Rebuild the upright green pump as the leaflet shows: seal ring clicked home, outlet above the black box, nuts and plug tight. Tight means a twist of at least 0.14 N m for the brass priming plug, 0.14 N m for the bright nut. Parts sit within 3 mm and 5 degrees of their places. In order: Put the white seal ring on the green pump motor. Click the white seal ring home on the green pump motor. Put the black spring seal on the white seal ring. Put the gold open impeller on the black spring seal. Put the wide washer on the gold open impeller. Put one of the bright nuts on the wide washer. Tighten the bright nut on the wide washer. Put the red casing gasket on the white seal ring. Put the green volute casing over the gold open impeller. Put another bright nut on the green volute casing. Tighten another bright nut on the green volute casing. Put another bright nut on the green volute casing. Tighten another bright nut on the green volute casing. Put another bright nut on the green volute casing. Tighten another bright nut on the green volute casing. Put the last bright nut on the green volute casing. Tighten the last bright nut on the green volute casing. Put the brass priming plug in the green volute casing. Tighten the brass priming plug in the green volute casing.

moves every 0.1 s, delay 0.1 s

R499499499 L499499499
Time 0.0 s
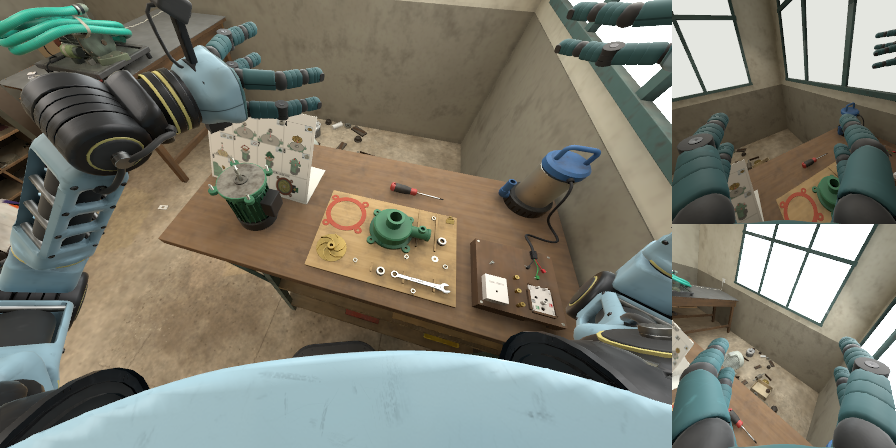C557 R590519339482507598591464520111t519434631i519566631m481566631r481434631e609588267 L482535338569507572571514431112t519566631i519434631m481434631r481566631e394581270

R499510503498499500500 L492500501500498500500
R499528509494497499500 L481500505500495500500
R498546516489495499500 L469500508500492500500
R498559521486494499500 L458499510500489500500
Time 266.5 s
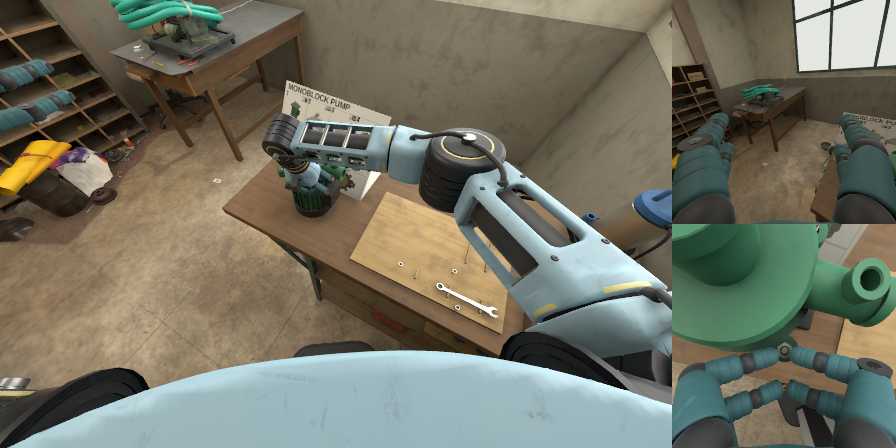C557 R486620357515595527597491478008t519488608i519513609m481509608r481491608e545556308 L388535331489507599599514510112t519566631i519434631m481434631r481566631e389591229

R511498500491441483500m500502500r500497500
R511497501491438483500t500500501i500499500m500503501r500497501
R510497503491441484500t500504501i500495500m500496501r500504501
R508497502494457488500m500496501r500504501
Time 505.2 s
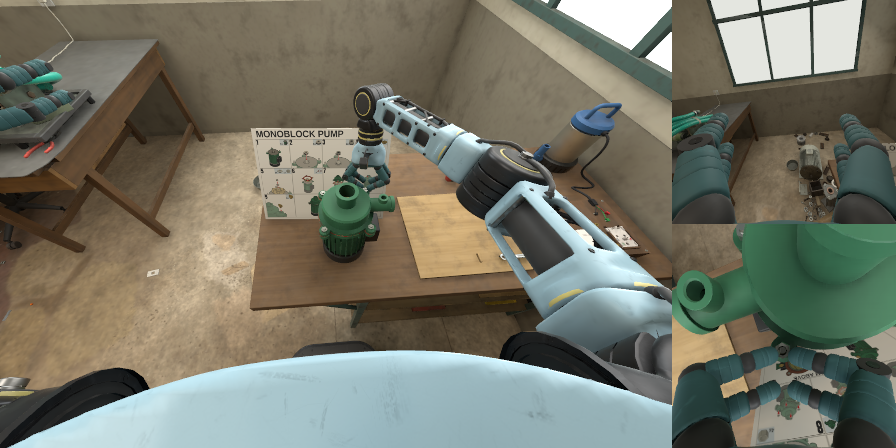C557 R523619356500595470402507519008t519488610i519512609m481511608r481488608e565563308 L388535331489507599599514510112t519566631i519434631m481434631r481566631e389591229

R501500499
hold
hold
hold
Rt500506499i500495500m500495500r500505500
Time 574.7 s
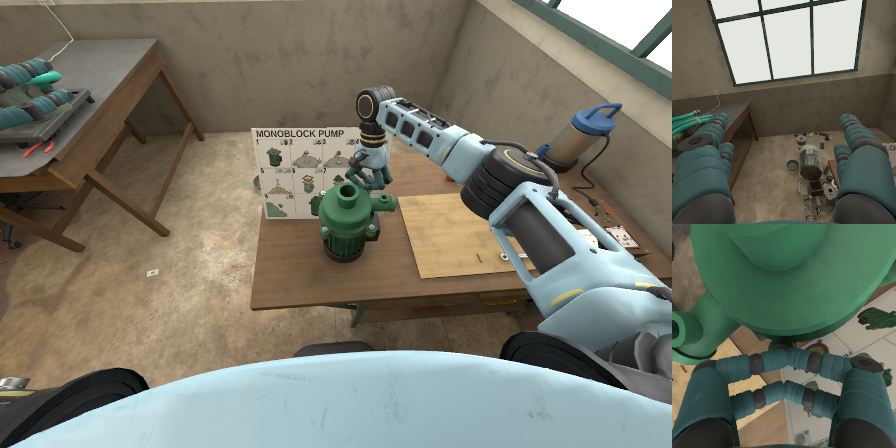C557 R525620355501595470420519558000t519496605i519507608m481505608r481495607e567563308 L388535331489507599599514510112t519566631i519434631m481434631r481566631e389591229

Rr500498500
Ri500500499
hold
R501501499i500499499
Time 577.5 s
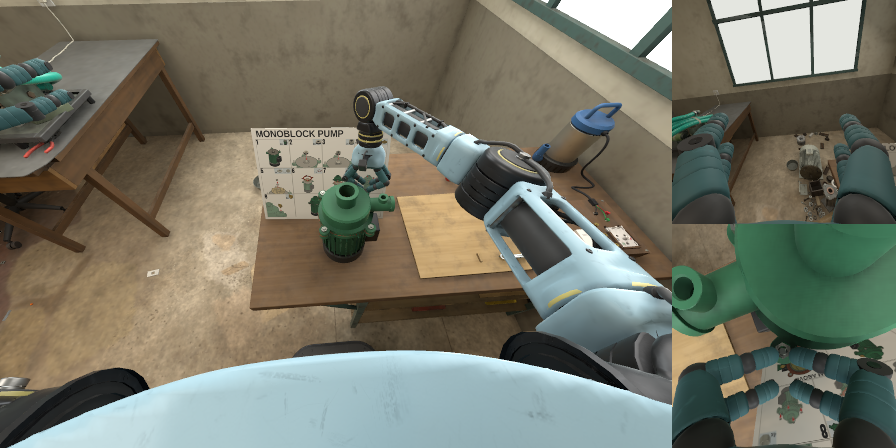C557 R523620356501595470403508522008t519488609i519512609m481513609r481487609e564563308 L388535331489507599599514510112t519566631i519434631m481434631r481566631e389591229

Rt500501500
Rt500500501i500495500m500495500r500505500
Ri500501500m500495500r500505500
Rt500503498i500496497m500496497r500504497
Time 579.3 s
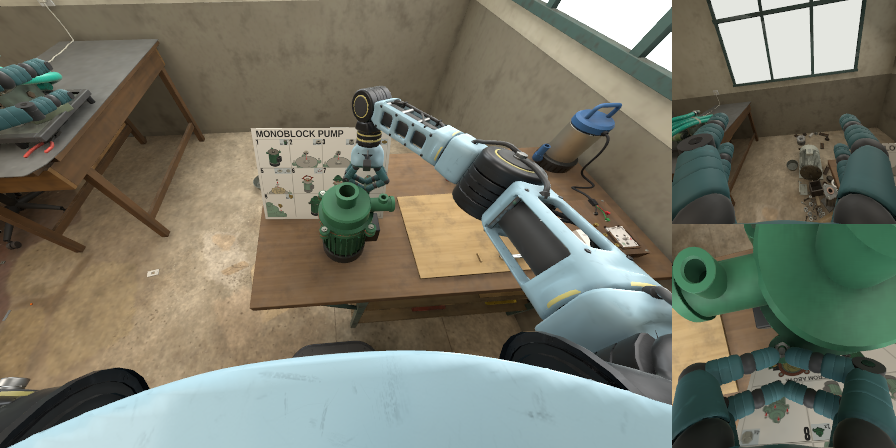C557 R522620356501595470401504512004t519489608i519509608m481506608r481494608e563563308 L388535331489507599599514510112t519566631i519434631m481434631r481566631e389591229

R504501498501515495500
R504501497501517495500
R504501497501518494500
R505501497500519494500
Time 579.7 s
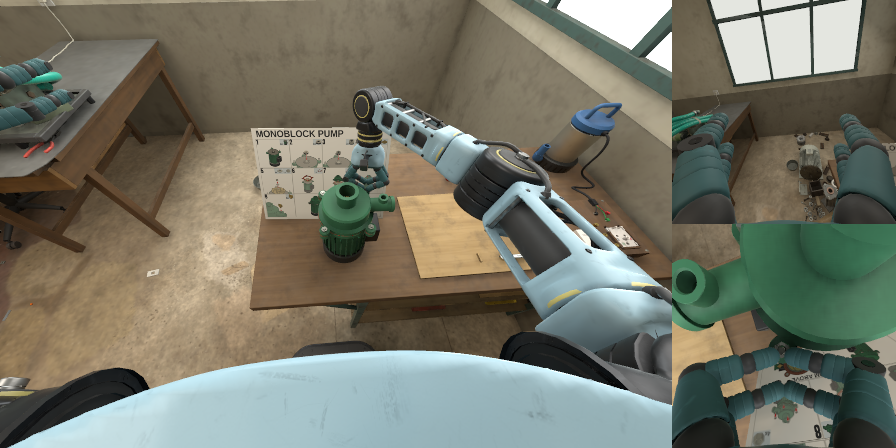C557 R523620356501595470403509525003t519489608i519508608m481506608r481494608e564563308 L388535331489507599599514510112t519566631i519434631m481434631r481566631e389591229

R505501497500519494500
R505501497500519494500t500504498i500495498m500497498r500504498
R505501497501519494500m500496498
R504501497501518494500t500505497i500494497m500495497r500505497e504498500
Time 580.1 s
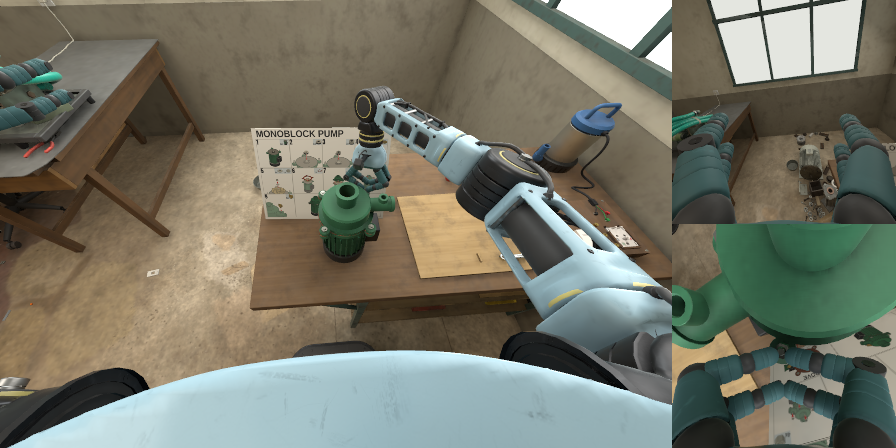C557 R524620356501595470412515545004t519488609i519509608m481506608r481494608e566564308 L388535331489507599599514510112t519566631i519434631m481434631r481566631e389591229

R503501497501513496500
Rt500506496i500493496m500494496r500506496
R502501498500504499500
Rt500507496i500491495m500494495r500507495
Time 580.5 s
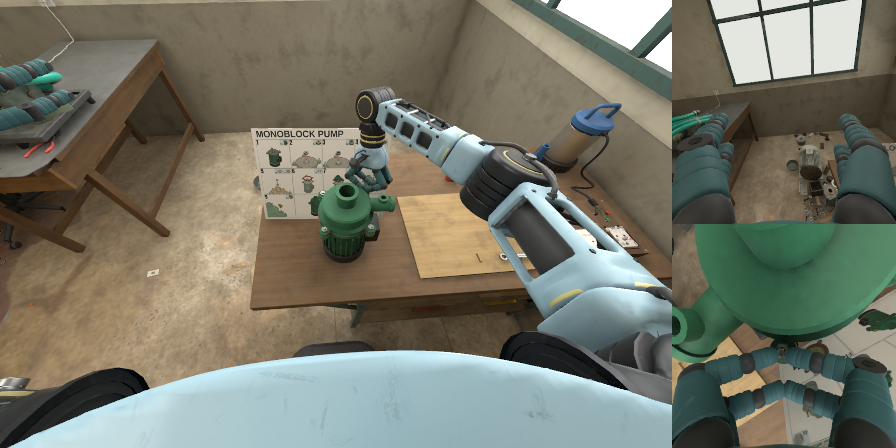C557 R524620355501595470419518556005t519488609i519509608m481506608r481494608e567564308 L388535331489507599599514510112t519566631i519434631m481434631r481566631e389591229

hold
Rt500508495i500490494m500492494r500508494
Rt500506496i500492496m500494496r500506496
Rt500502499i500497499m500498499r500502499
Rt500499500i500501500m500501500r500499500
Rt500498500i500502500m500502500r500498500
Rt500498500
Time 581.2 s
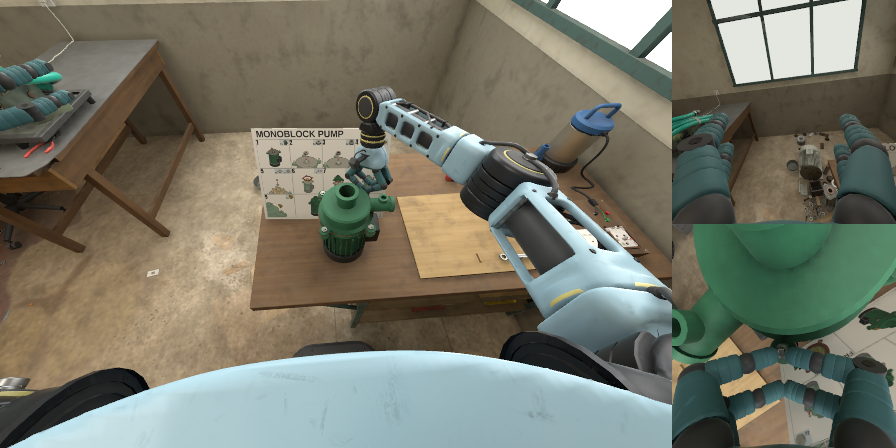C557 R525620355501595470420519557005t519488609i519509608m481507608r481493608e567564308 L388535331489507599599514510112t519566631i519434631m481434631r481566631e389591229

hold
hold
hold
R501485499i500501501
R501470499t500502500
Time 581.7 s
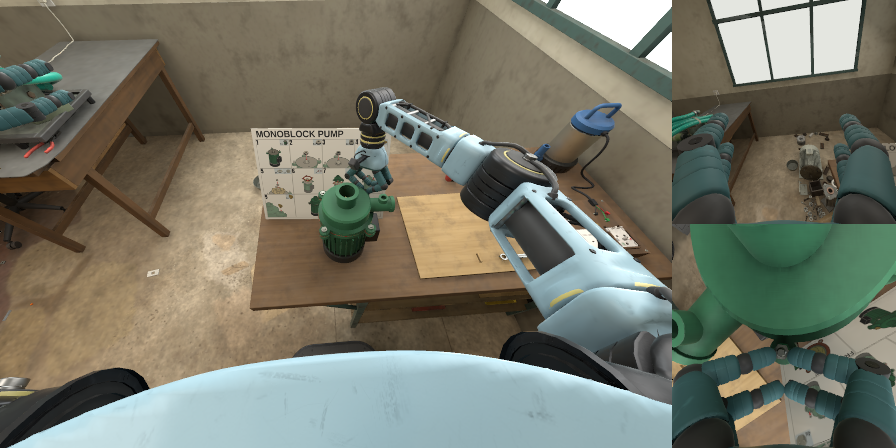C557 R525620355501595470420519557009t519486609i519511608m481508608r481492608e567563308 L388535331489507599599514510112t519566631i519434631m481434631r481566631e389591229

R501454499m500503500r500497500
R501447498i500501500m500504500r500496500
R501447498i500501500e501473504
R501453498m500503501r500497501e500469504
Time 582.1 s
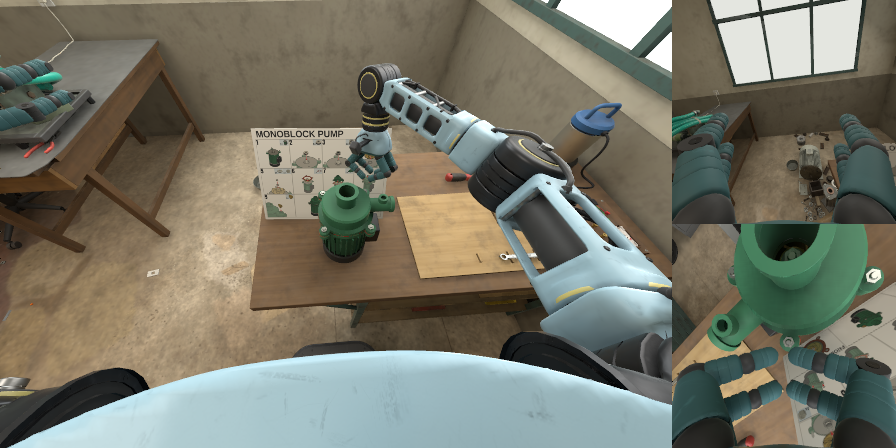C557 R524605355501595470420518558008t519488609i519512609m481511608r481489608e568557309 L388535331489507599599514510112t519566631i519434631m481434631r481566631e389591229

R502463499e499472503
R502472498e499478502
R502482498
hold
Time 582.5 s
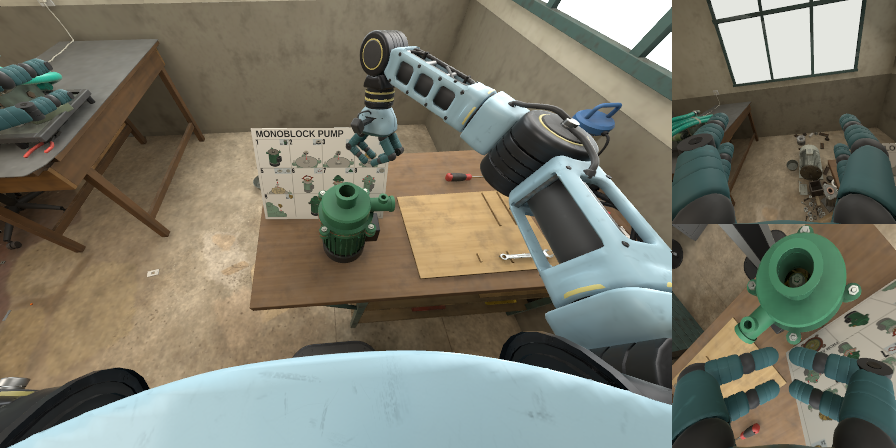C557 R525595355501595470420519558008t519488609i519512609m481512609r481488609e569550309 L388535331489507599599514510112t519566631i519434631m481434631r481566631e389591229

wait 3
R501500499
hold
hold
Rt500499501i500501501
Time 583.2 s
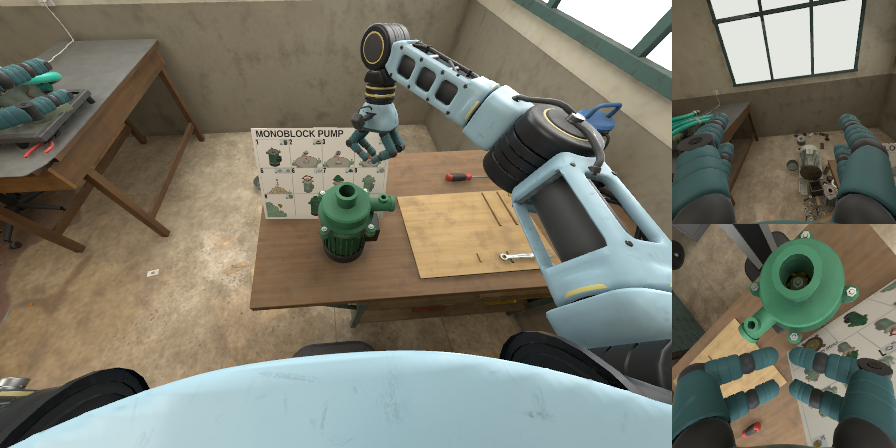C557 R525594355501595470420519557008t519488609i519512609m481512609r481488609e569549309 L388535331489507599599514510112t519566631i519434631m481434631r481566631e389591229

Rt500494508i500506508m500506508r500494508
Rt500479519i500522519m500522519r500478519
Rt500461521i500541522m500541522r500459522
Rt500455513i500543515m500543515r500457515
Ri500535505m500535505r500465505
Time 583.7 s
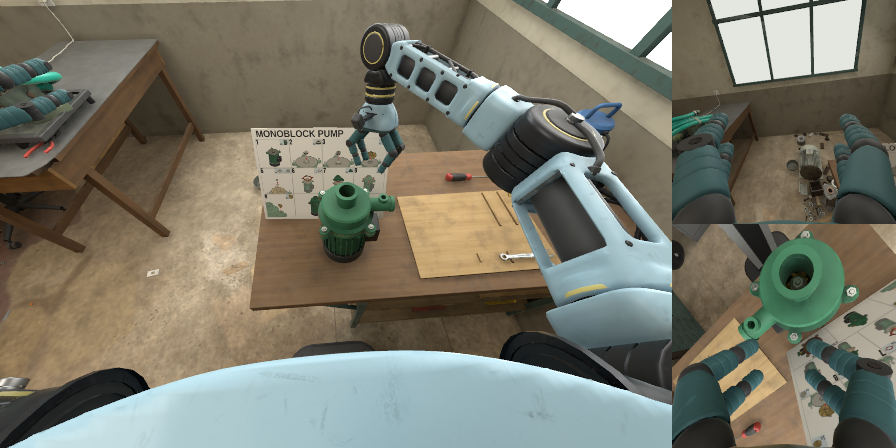C557 R525594355501595470420519557079t519451632i519546632m481547632r481454632e569549309 L388535331489507599599514510112t519566631i519434631m481434631r481566631e389591229

Rt500483499
hold
Rt500498500
R504499499501501500500t500506500i500494500m500495500r500506500
R516499497506506499500t500512500i500488500m500488500r500512500
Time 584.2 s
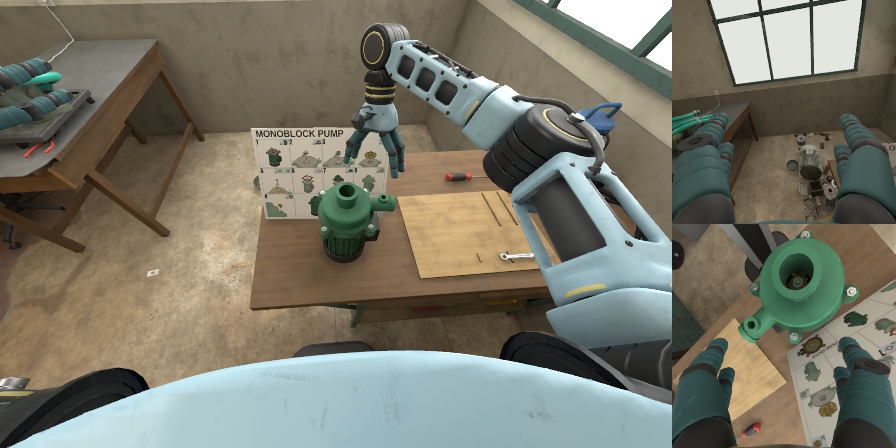C557 R525594355501595470420519557111t519434631i519566631m481566631r481434631e569549309 L388535331489507599599514510112t519566631i519434631m481434631r481566631e389591229

R531499495511511499500t500512500
R548500492517517499500t500511499i500490499m500490499r500510499
R559501490521522500500t500511500i500489500m500490500r500510500
R564503490523524501500t500512500i500489500m500489500r500511500
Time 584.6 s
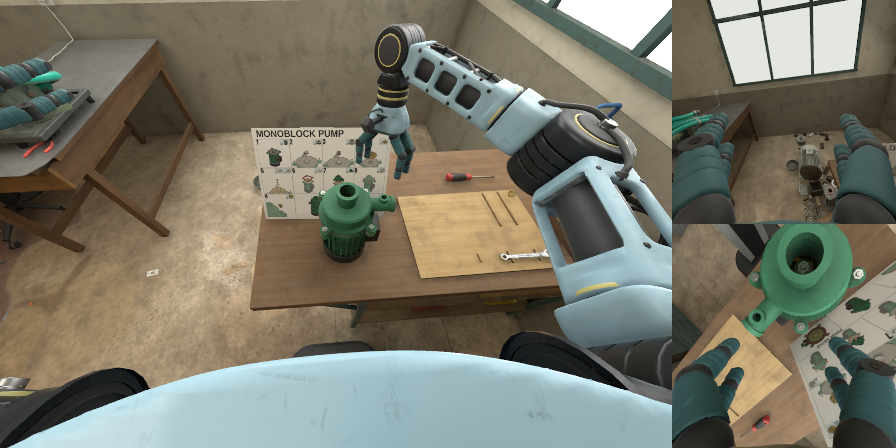C557 R534594354499598482428512569087t519449631i519552631m481553631r481448631e587550304 L388535331489507599599514510112t519566631i519434631m481434631r481566631e389591229

R566505491523526502500t500512500i500488500m500489500r500512500e573503454
R566508494523526503500t500512500i500489500m500489500r500511500e566501449
R565511496523526505500t500512500i500489500m500489500r500511500
R562513498521524506500t500510500i500488500m500489500r500512500
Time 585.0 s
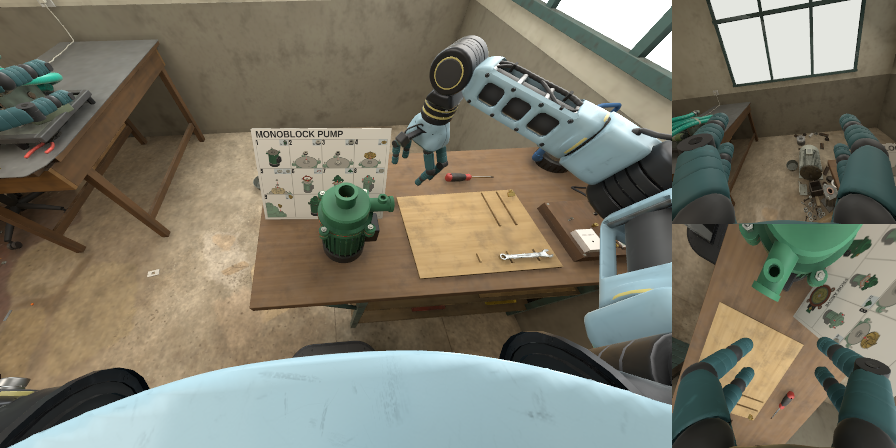C557 R552596353496600506447493585062t519462631i519541631m481542631r481459631e605552293 L388535331489507599599514510112t519566631i519434631m481434631r481566631e389591229

R557514499520522507500t500505500i500490500m500489500r500510500
R550512500518519507500t500503500i500495500m500495500r500505500
R542511500515516507500t500501500i500499500r500501500
R533509500512512506500t500506499i500493498m500493498r500507498
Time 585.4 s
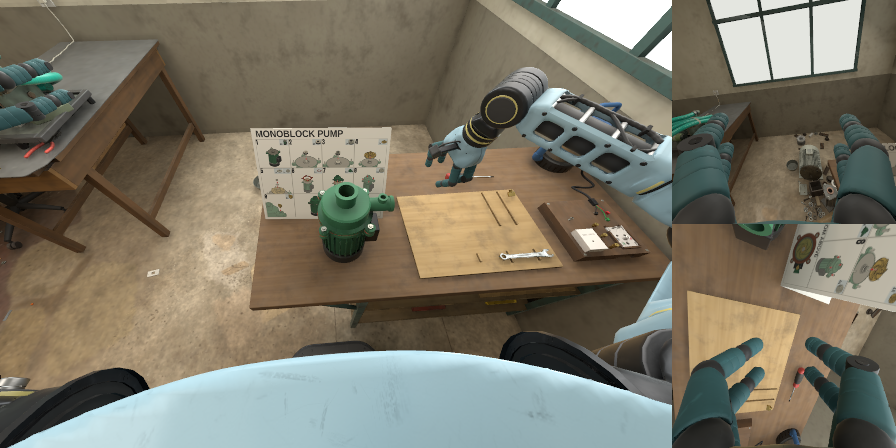C557 R572600354494595532474468591042t519471631i519529631m481530632r481470631e621552272 L388535331489507599599514510112t519566631i519434631m481434631r481566631e388591229

R525507499509509505500t500501500i500499500m500498500r500501500
R516504499i500499500m500498500r500501500
hold
hold
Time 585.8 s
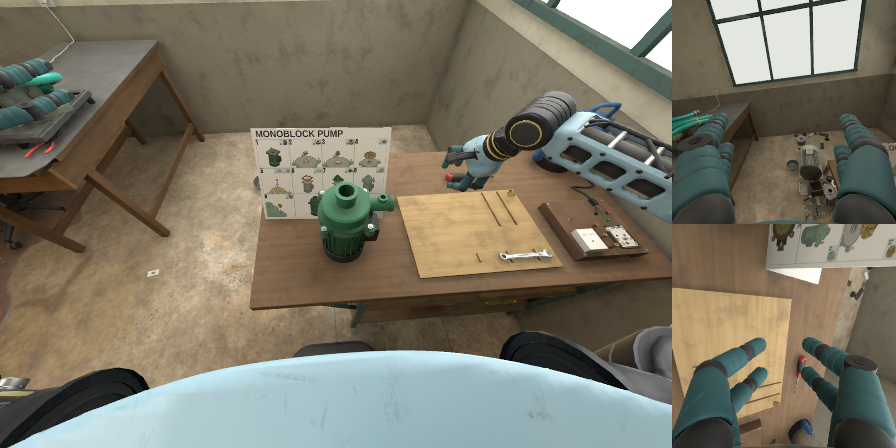C557 R579602354493591541484458589038t519473631i519527631m481527631r481472631e624552266 L388535331489507599599514510112t519566631i519434631m481434631r481566631e388591229

hold
hold
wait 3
R499500500
hold
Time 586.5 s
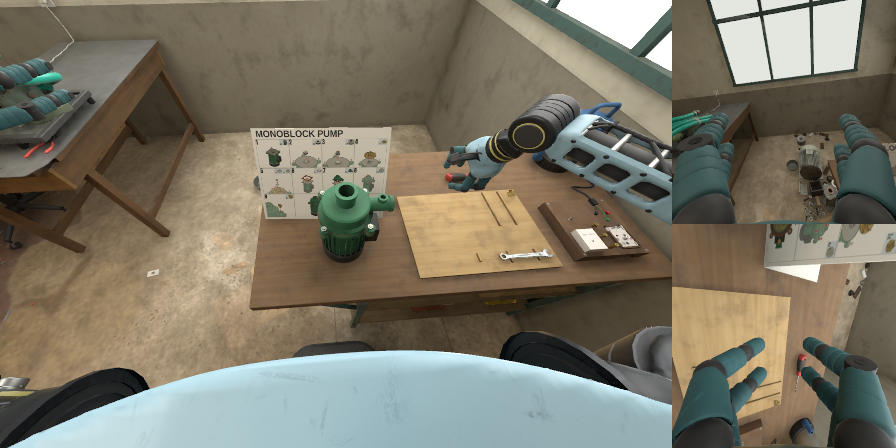C557 R580603354493591542485458589038t519473631i519527631m481527631r481472631e624552266 L388535331489507599599514510112t519566631i519434631m481434631r481566631e388591229

hold
hold
hold
B499498501
B497490505
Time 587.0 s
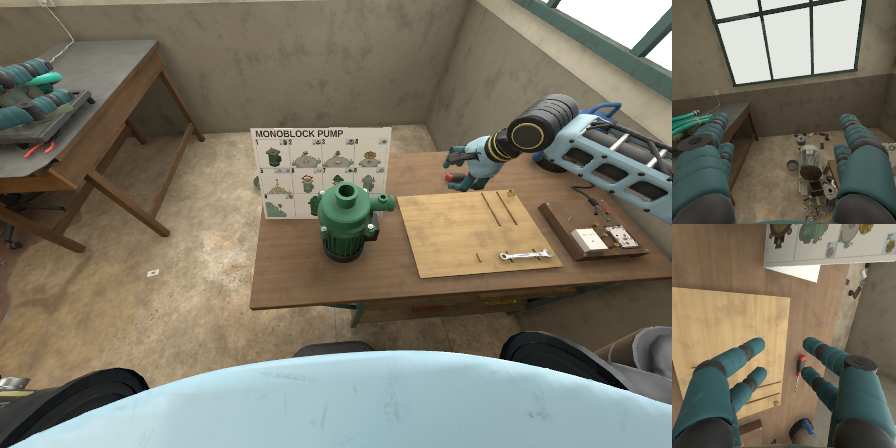C557 R580603354493591542485458589038t519473631i519527631m481527631r481472631e624552266 L388535331489507599599514510112t519566631i519434631m481434631r481566631e389591229

B494479511
B492468517
B489459521
B487451525
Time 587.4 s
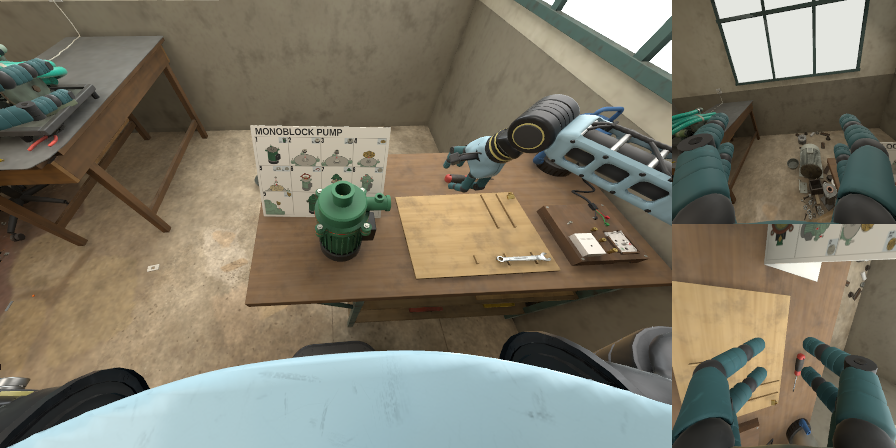C557 R580602354493591542484458589038t519473631i519527631m481527631r481472631e628552266 L388535331489507599599514510112t519566631i519434631m481434631r481566631e392591228

B485444529
B484440531
B483438532
B483437533
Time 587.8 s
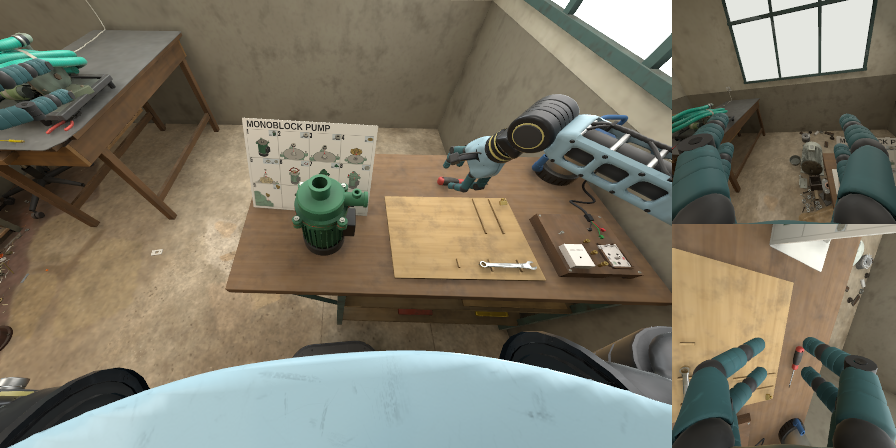C557 R580603354493591542484458589038t519473631i519527631m481527631r481472631e624552266 L388535331489507599599514510112t519566631i519434631m481434631r481566631e389591229

B484438532
B485442530
B486447527
B488454523
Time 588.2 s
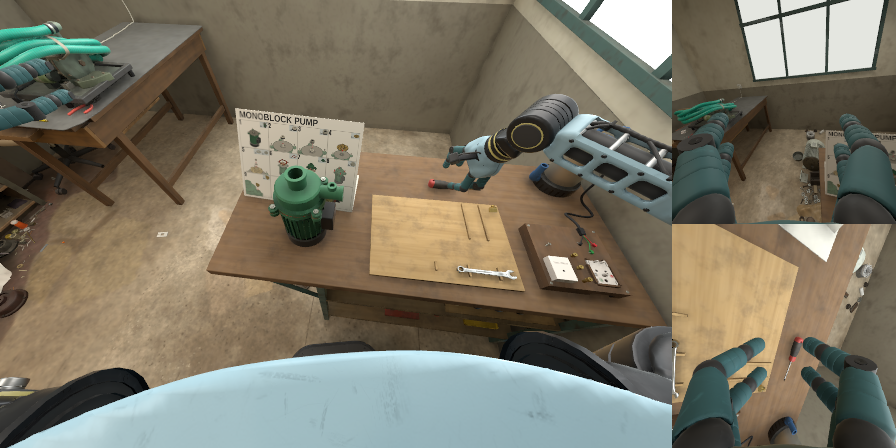C557 R579603354492591542485458589038t519473631i519527631m481527631r481472631e623552266 L388535332489507599598514510112t519566631i519434631m481434631r481566631e387591230

B490463519
B493474514
B496484509
hold
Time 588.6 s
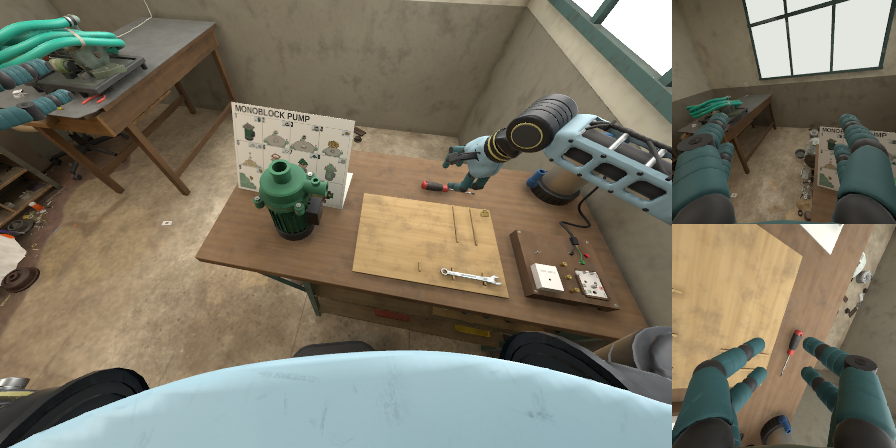C557 R579603354492591542485458589038t519473631i519527631m481527631r481472631e622552267 L387535332489507599598514510112t519566631i519434631m481434631r481566631e387591229

hold
hold
hold
hold
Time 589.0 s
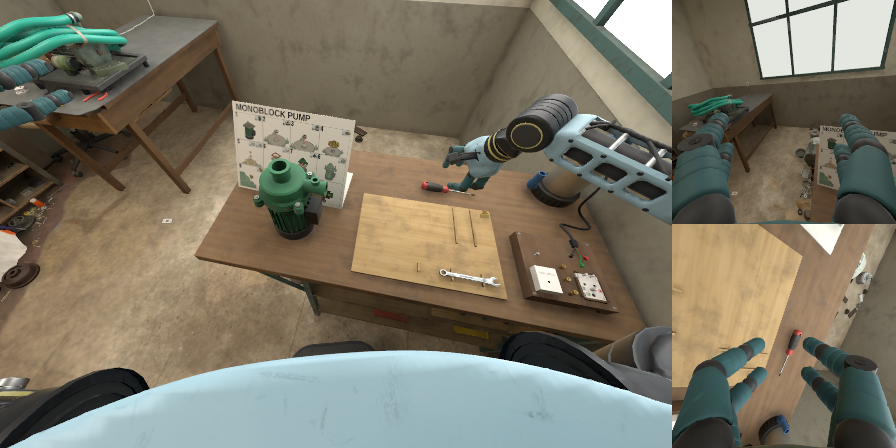C557 R580603354493591541484458589038t519473631i519527631m481527631r481472631e624552266 L388535332489507599599514510112t519566631i519434631m481434631r481566631e389591229

hold
hold
hold
hold
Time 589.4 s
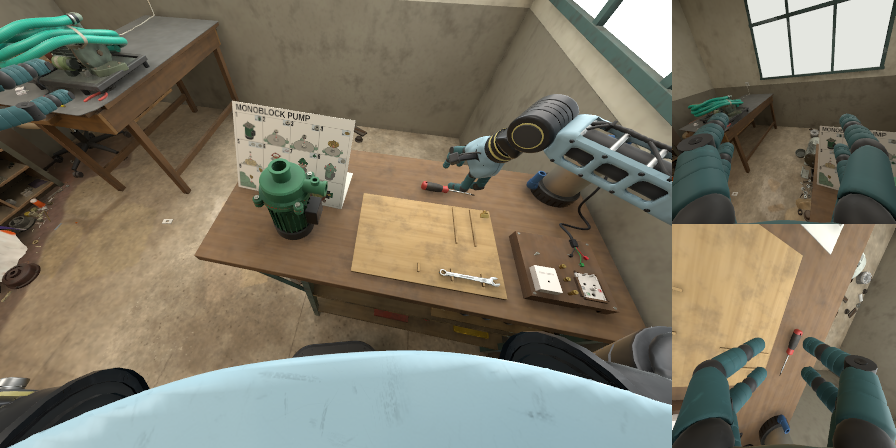C557 R580603354493591542485458589038t519473631i519527631m481527631r481472631e623552266 L388535331489507599599514510112t519566631i519434631m481434631r481566631e388591229

hold
hold
hold
R499499500
R495497504502500502500
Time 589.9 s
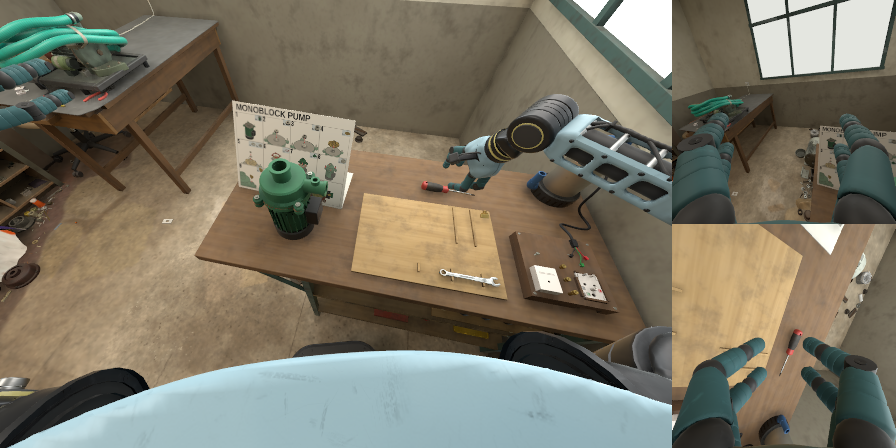C557 R580603354493591542485458589038t519473631i519527631m481527631r481472631e624552266 L388535331489507599599514510112t519566631i519434631m481434631r481566631e388591229

R487493511504499504500
R478488520506499508500e494510512
R469482528509499512500e491515517
R462477535511500517500e488522520
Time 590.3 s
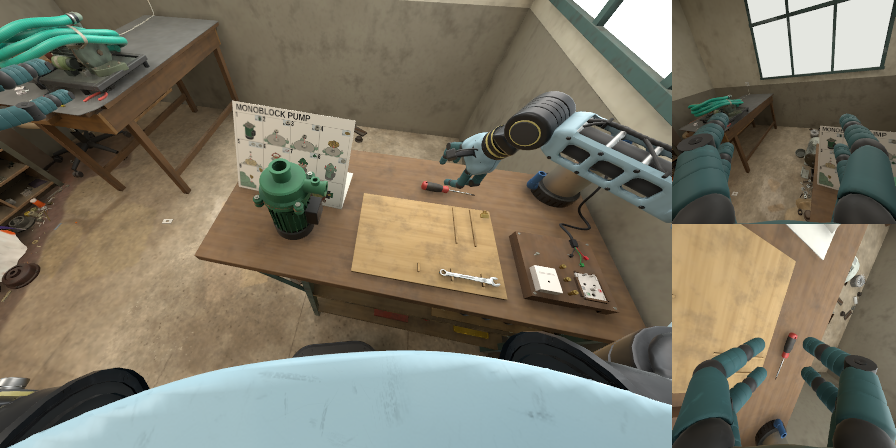C557 R575600358488588545486453587038t519473631i519527631m481527631r481472631e622554269 L388535331489507599599514510112t519566631i519434631m481434631r481566631e388591229

R457473539513501522500e485527521
R457470542514503528500e482536519
R463469543514507534500e479544516
R477471544513512539500e477551509
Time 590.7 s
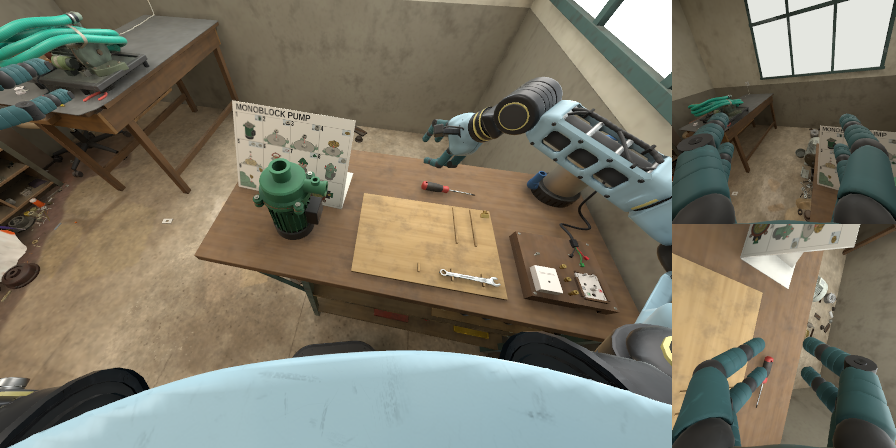C557 R563593369472579555497442582038t519473631i519527631m481527631r481472631e619560275 L388535331489507599599514510112t519566631i519434631m481434631r481566631e388591229

R499477543512517542500e475557501
R525489540509523545500e473561492
R553507533506529545500e472564481
R580529523503535544500e471563471
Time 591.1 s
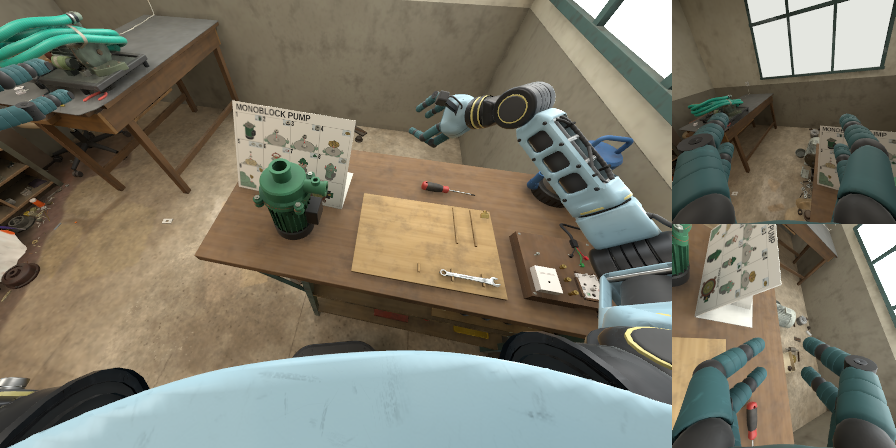C557 R560584385451551571541441570038t519473631i519527631m481527631r481472631e609581276 L388535331489507599599514510112t519566631i519434631m481434631r481566631e388591229

R603551509500540541500e471559462
R618571491497543537500e472553456
R624586472495544532500e473546452
R621593454493542527500e475538452
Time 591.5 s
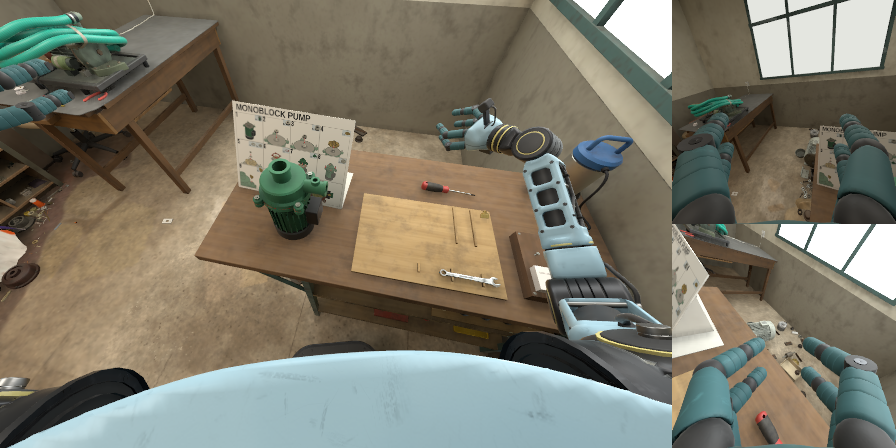C557 R586596389462533586581466549038t519473631i519527631m481527631r481472631e602595267 L388535331489507599599514510112t519566631i519434631m481434631r481566631e388591229

R610591442492539522500e477530454
R594582438492534516500e480523460
R573566443493528511500
R550547455494520507500
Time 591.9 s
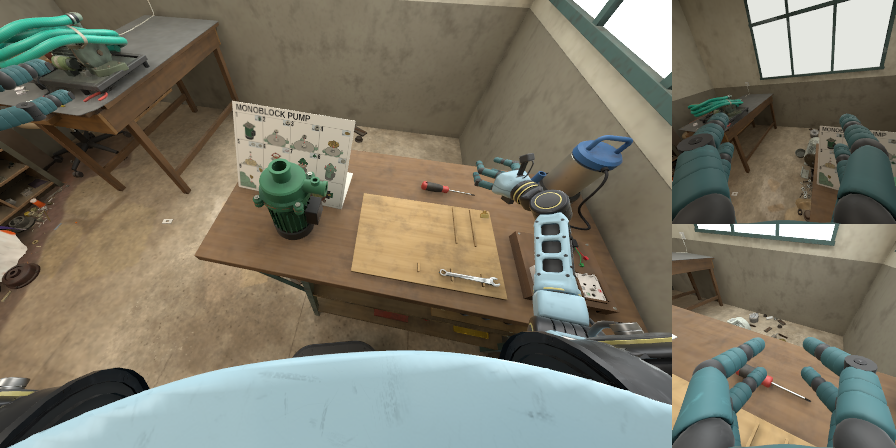C557 R621623375491533594599493512038t519473631i519527631m481527631r481472631e595605253 L388535331489507599599514510112t519566631i519434631m481434631r481566631e388591229

R529527472
R514513486498507502500
hold
hold
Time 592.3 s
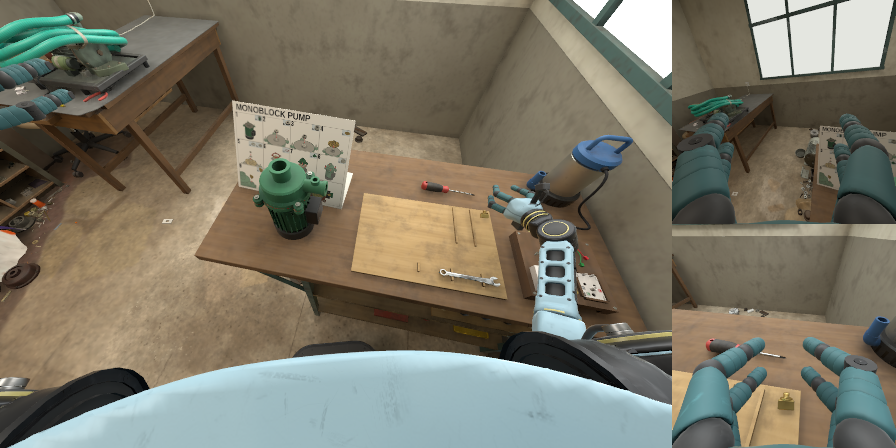C557 R634635363505537593600500495038t519473631i519527631m481527631r481472631e593608247 L388535332489507599599514510112t519566631i519434631m481434631r481566631e388591229

hold
hold
R500512499
R500524499
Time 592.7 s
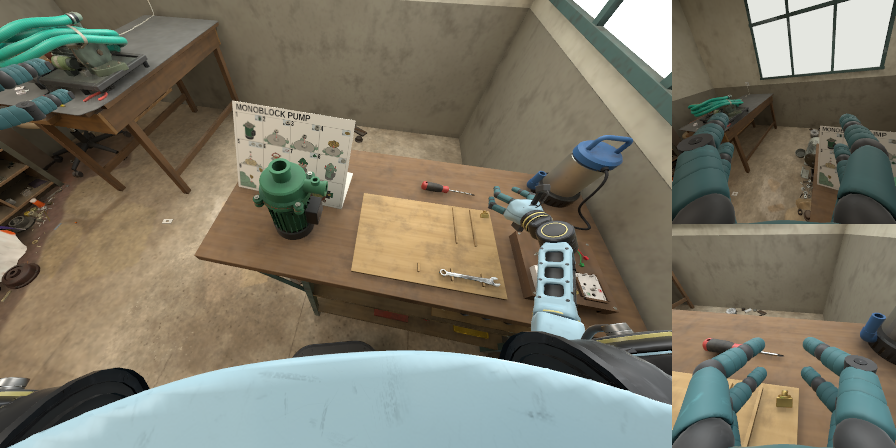C557 R635636363506538592600500494038t519473631i519527631m481527631r481472631e592608247 L388535332489507599599514510112t519566631i519434631m481434631r481566631e388591229

R500529499501499499500
R500525499
R500517499
R500508499500500500500
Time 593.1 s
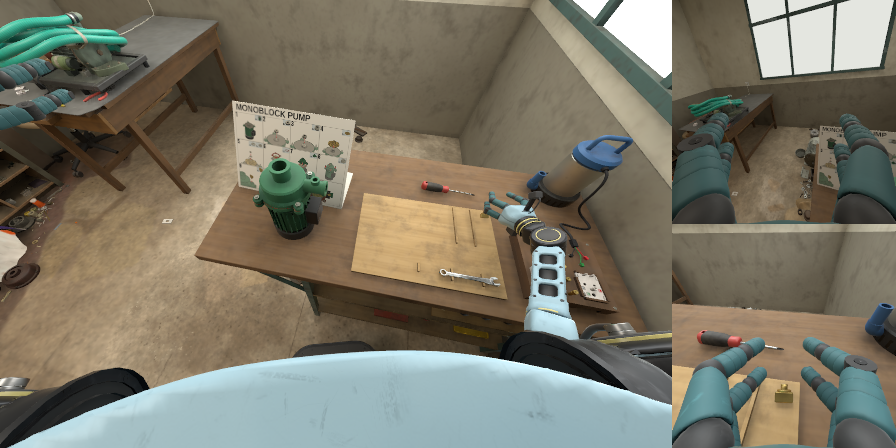C557 R635644363505537593600500495038t519473631i519527631m481527631r481472631e591609249 L388535332489507599599514510112t519566631i519434631m481434631r481566631e388591229

hold
hold
hold
hold
hold
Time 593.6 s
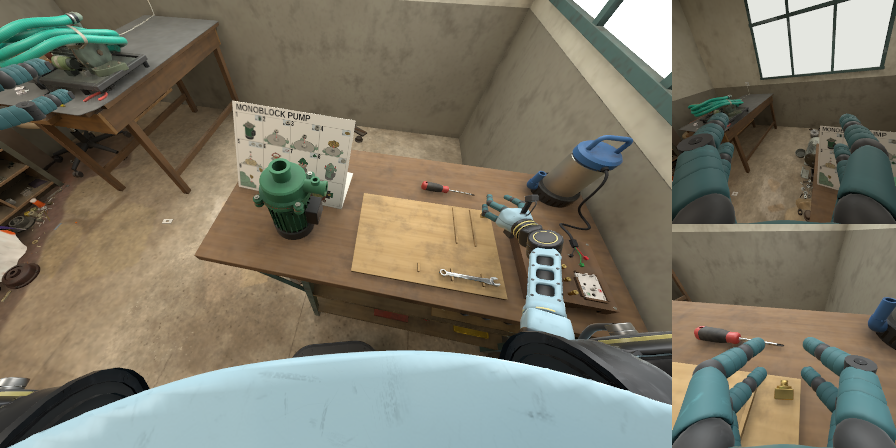C557 R635645363505537593600500495038t519473631i519527631m481527631r481472631e590609250 L388535332489507599599514510112t519566631i519434631m481434631r481566631e388591229

R500513498500502500500
R499525498500504500500
R499531498500504500500
R499529499500503500500
R500523499
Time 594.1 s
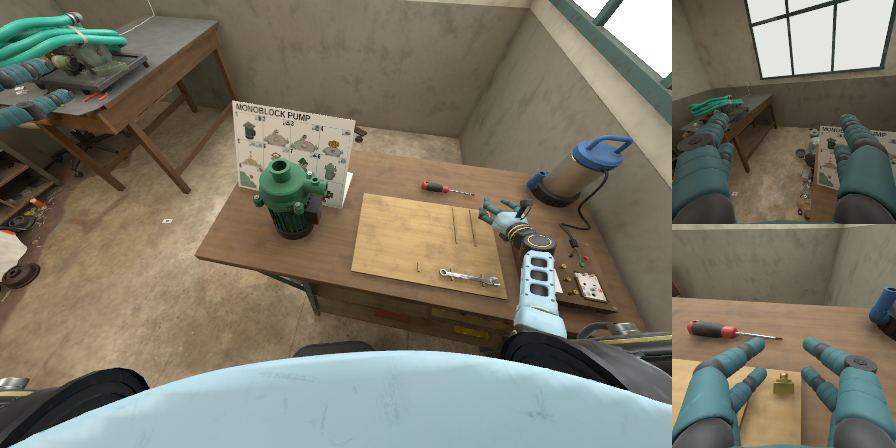C557 R635652363508537593600500492038t519473631i519527631m481527631r481472631e587610253 L388535332489507599599514510112t519566631i519434631m481434631r481566631e388591229

R499517499
R500511498
R500505499
hold
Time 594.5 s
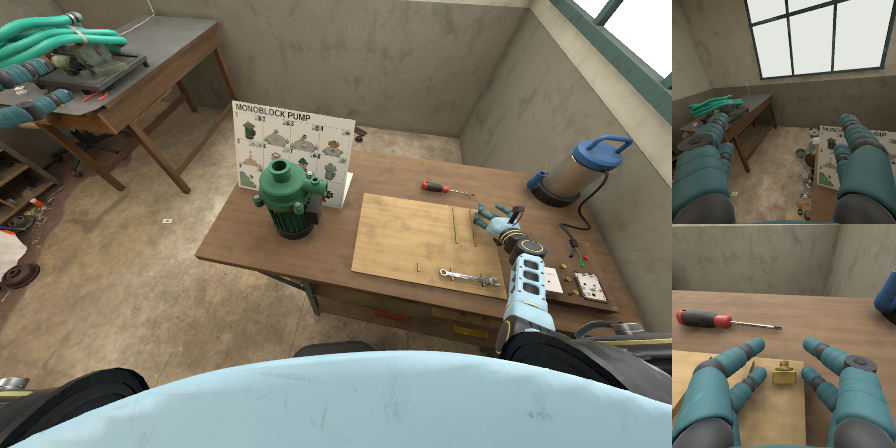C557 R635658363509537592600500491038t519473631i519527631m481527631r481472631e586610255 L388535331489507599599514510112t519566631i519434631m481434631r481566631e388591229

Rt500505500i500495500m500495500r500505500
R500500499
Rt500505500i500495500m500495500r500505500
Rt500505500i500495500m500495500r500505500
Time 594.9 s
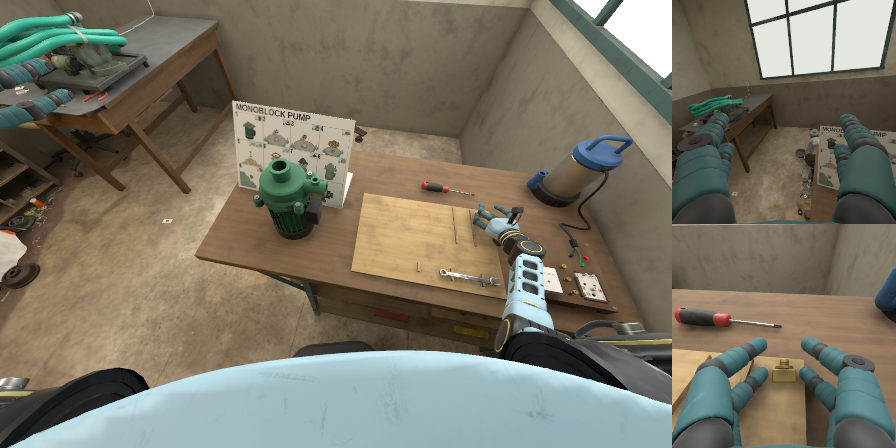C557 R635658363509537592600500491032t519476631i519524631m481524631r481475631e586610255 L388535332489507599599514510112t519566631i519434631m481434631r481566631e388591229

Rt500505500i500495500m500495500r500505500
Rt500505500i500495500m500495500r500505500
Rt500505500i500495500m500499500r500501500
Rt500505500i500495500
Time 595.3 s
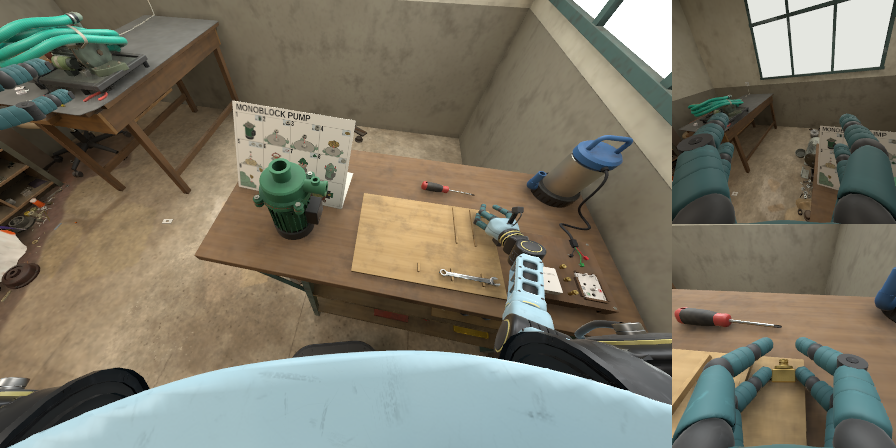C557 R635658363509537592600500491019t519483631i519518631m481520632r481478632e586610255 L388535332489507599599514510112t519566631i519434631m481434631r481566631e388591229

Rt500505500i500495500
Rt500505500i500495500
Rt500505500i500495500
Rt500505500i500495500
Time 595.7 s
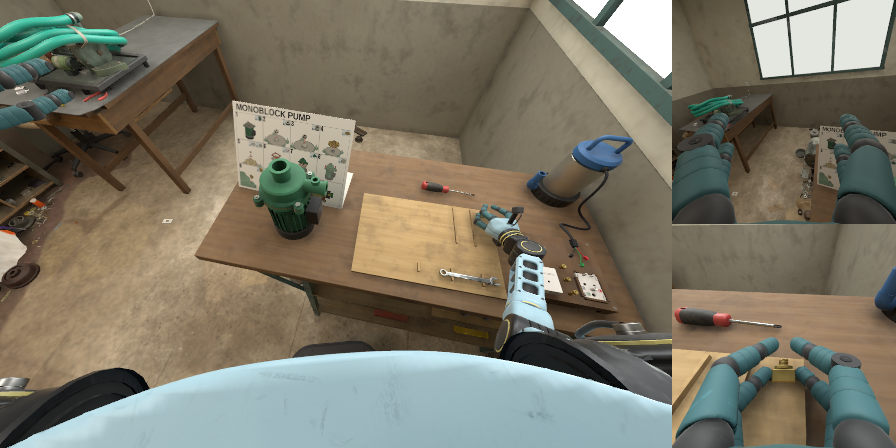C557 R635658363509537592600500490007t519489631i519513631m481521632r481478632e586610256 L388535332489507599599514510112t519566631i519434631m481434631r481566631e388591229

Rt500505500i500495500
Rt500505500i500495500
Ri500495500
Rt500503498i500494497m500492498r500508498
